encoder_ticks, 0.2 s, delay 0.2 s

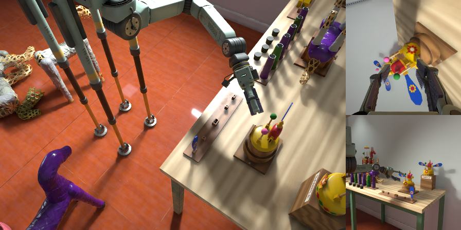R joints -86 79 94 118 92 25 127, 791 45 160, 74 -56 -38, 1 57 -82, 63. Torso joints 619. Base. Camera 854 -517 882, -34 43 -84, 81 59 -2
1074,2945,3113,3395,3099,2327,3493,63,619,0,0,2048

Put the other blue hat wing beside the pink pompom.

1125,3005,3085,3567,3460,2516,3161,63,617,0,0,2048
